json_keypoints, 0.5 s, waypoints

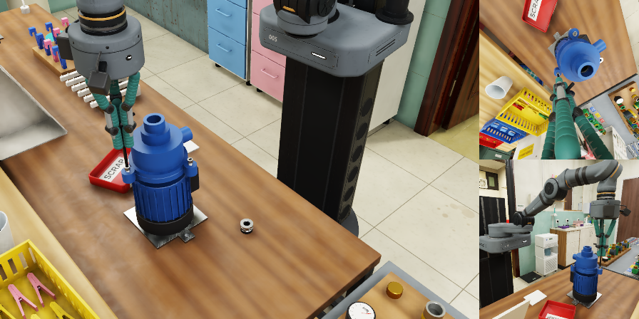R 677 69 226, 1 0 -100, -100 5 -1, 4. Base. Camera 1048 639 732, -58 -50 -64, -66 75 1
{"arm": {"points": [676.2, 68.5, 345.8, 689.2, 68.0, 226.0, 665.6, 69.1, 225.7]}, "base": [0.0, 0.0, 0.000]}

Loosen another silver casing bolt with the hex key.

{"arm": {"points": [676.8, 68.5, 343.4, 681.4, 77.9, 223.4, 673.2, 59.6, 223.3]}, "base": [0.0, -0.1, 0.000]}
